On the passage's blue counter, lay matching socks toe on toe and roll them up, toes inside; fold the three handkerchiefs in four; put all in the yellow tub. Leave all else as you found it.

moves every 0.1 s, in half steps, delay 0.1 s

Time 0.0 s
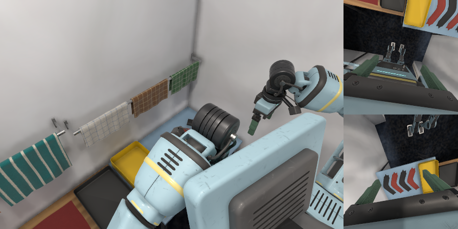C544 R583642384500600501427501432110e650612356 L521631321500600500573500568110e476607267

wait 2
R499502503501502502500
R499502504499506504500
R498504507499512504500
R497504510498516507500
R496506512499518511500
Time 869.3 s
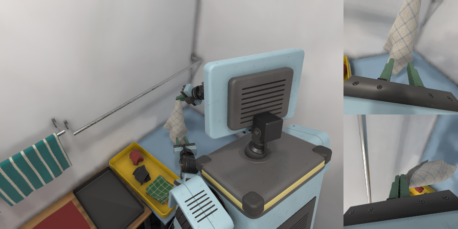C544 R511683470435562544566575493002e598705448 L515727438485526595599500516035e513754321

hold
hold
hold
hold
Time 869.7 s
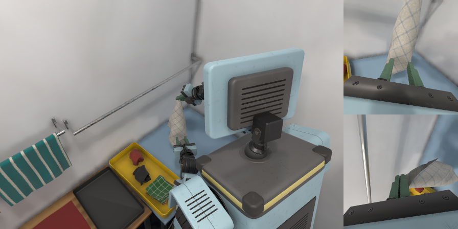C544 R511683470435562544566575493002e598705448 L515727438485526595599500516035e513754321

hold
hold
hold
hold
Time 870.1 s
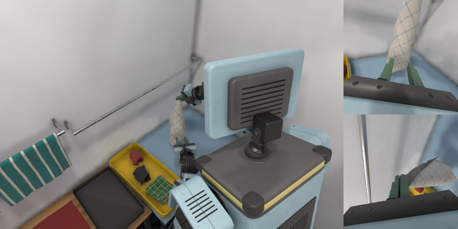C544 R511683470435562544566575493002e598705448 L515727438485526595599500516035e513754321

hold
hold
hold
hold
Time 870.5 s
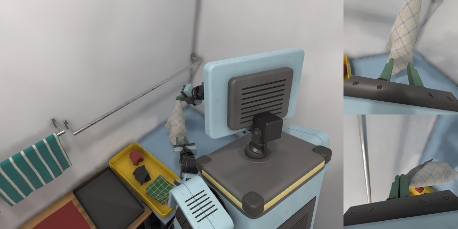C544 R511683470435562544566575493002e598705448 L515727438485526595599500516035e513754321

hold
hold
hold
hold
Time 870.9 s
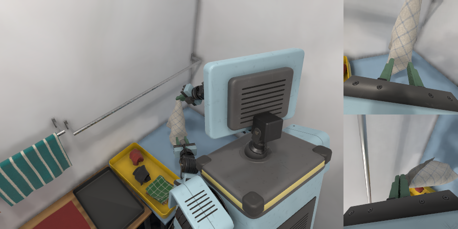C544 R511683470435562544566575493002e598705448 L515727438485526595599500516035e513754321

hold
hold
hold
hold
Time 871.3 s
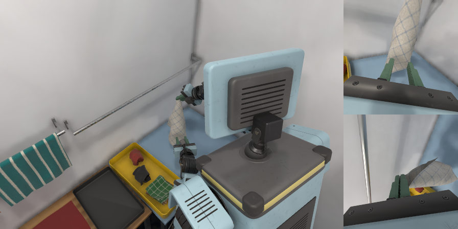C544 R511683470435562544566575493002e598705448 L515727438485526595599500516035e513754321

hold
hold
hold
hold
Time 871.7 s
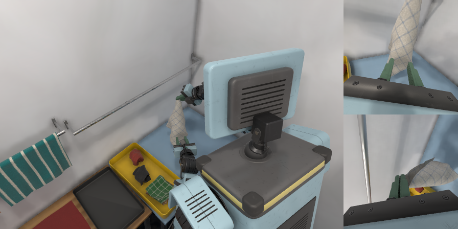C544 R511683470435562544566575493002e598705448 L515727438485526595599500516035e513754321

hold
hold
hold
hold
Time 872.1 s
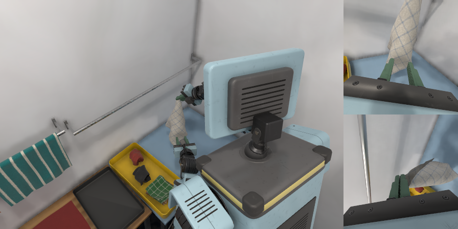C544 R511683470435562544566575493002e598705448 L515727438485526595599500516035e513754321

hold
hold
hold
hold
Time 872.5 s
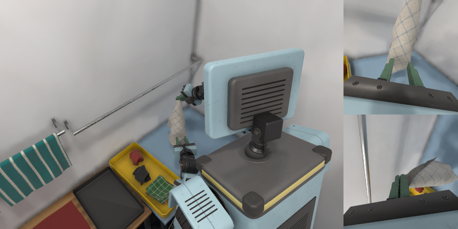C544 R511683470435562544566575493002e598705448 L515727438485526595599500516035e513754321

R500500500498500501500
R498500501489508506500
R498500501480516511500
R498502501477520512500
R499502503475522513500
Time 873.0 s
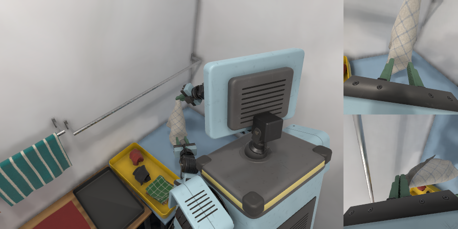C544 R510683470435562543564576486002e597706447 L515727438485526595599500516035e513754321

R499502503475522513500
R501500502475520513500
R500500500475520513500
R500502500475522513500
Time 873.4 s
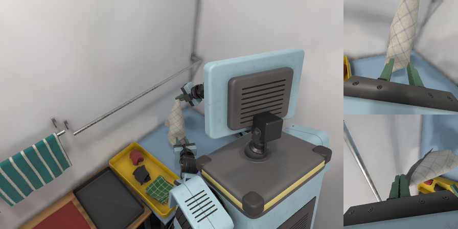C544 R510683470435564541551576460002e594708444 L515727438485526595599500516035e513754321

R498502501475522515500
R498502501475522515500
R499502503475522513500
R498502501475520513500
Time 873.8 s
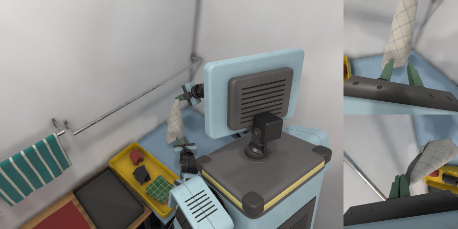C544 R510683470435565539535571439002e590710441 L515727438485526595599500516035e513754321

R498500501475520513500
R498500501477520512500
R501500502477522512500
R501502502475522515500
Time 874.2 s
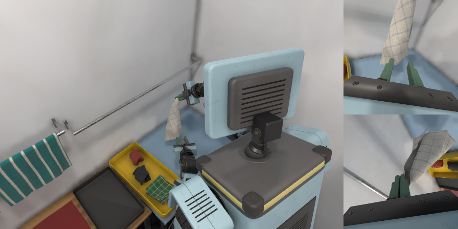C544 R510684471434566537518561423002e587712439 L515727438485526595599500516035e513754321

R499502503475520515500
R498502501475520513500
R498502501475520513500
R498502501475522513500
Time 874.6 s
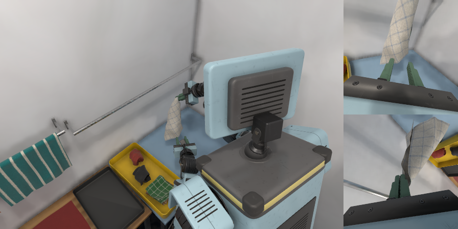C544 R510684471433566535500546411002e584713435 L515727438485526595599500516035e513754321

R499502503475522513500
R501500502475520515500
R501502502475520515500e499504496
R498502501475522513500
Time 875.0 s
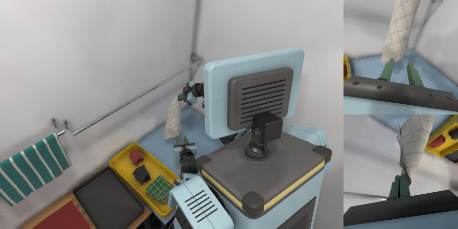C544 R509685472432565532482528406002e581715432 L515727438485526595599500516035e513754321

R498502501475522513500e503502501 L500500500
R498500501477518512500e508502504
R501500502485512507500
hold
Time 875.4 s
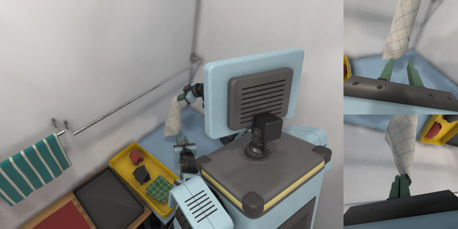C544 R509685472430565531467510406002e582715432 L515728437485526595599500516035e513754321

hold
hold
hold
hold
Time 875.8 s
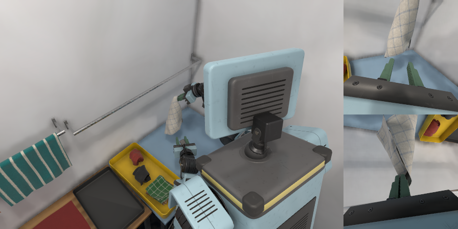C544 R509685472430565531463505407002e582715432 L515728437485526595599500516035e513754321

hold
hold
hold
hold
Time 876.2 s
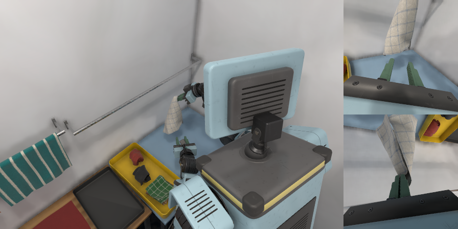C544 R509685472430564531464505407002e582715432 L515728437485526595599500516035e513754321

hold
hold
hold
hold
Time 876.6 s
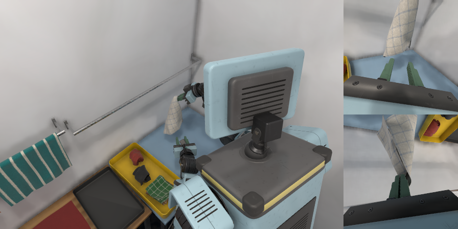C544 R509685472430564531464505407002e582715432 L515728437485526595599500516035e513754321

hold
hold
hold
hold
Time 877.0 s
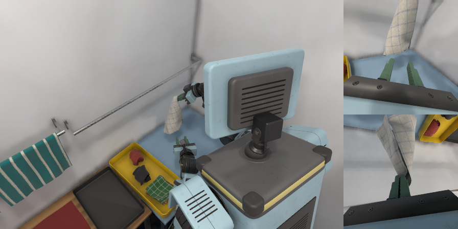C544 R509685472430564531464505407002e582715432 L515728437485526595599500516035e513754321

hold
hold
hold
hold
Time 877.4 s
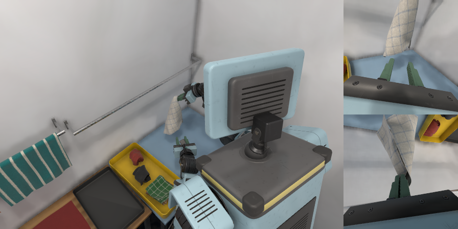C544 R509685472430564531464505407002e582715432 L515728437485526595599500516035e513754321

hold
hold
hold
hold
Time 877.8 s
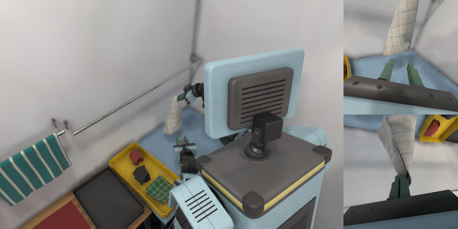C544 R509685472430564531464505407002e582715432 L515728437485526595599500516035e513754321

hold
hold
hold
hold
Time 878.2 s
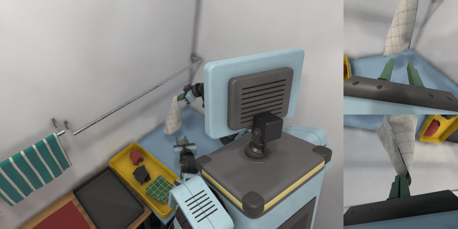C544 R509685472430564531464505407002e582715432 L515728437485526595599500516035e513754321

hold
hold
hold
hold
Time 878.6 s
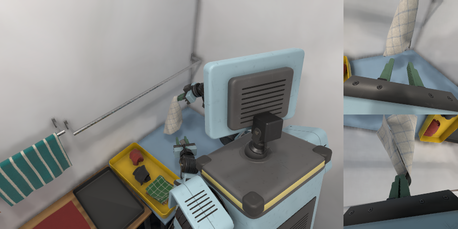C544 R509685472430564531464505407002e582715432 L515728437485526595599500516035e513754321

hold
hold
hold
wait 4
R489494493 L498496511502496499500
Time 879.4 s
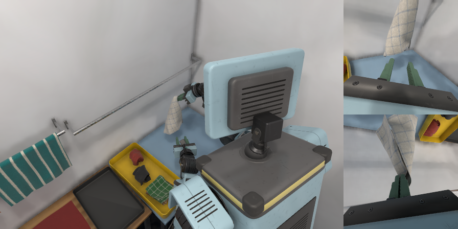C544 R509685472430564531464505407002e582715432 L515728437485526595599500516035e513754321

R480488486 L498492524504494501500
R475486483 L497490528504492501500
R478488484e496488506 L496494527504492501497
R480488486e497488510 L494494525504492501500
